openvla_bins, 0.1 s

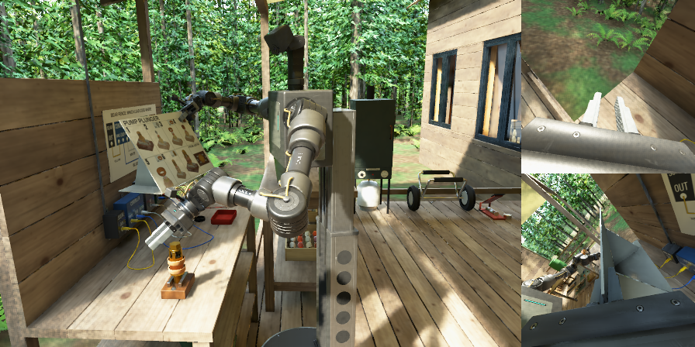R -359 -238 1654, -14 51 -85, -80 45 40, 3. L -306 197 1051, -68 68 -28, -52 -18 84, 25. Base. Camera 1471, -3 -97 -23

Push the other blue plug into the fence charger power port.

121 138 114 129 125 128 0 128 128 128 128 128 128 59 128 128 128
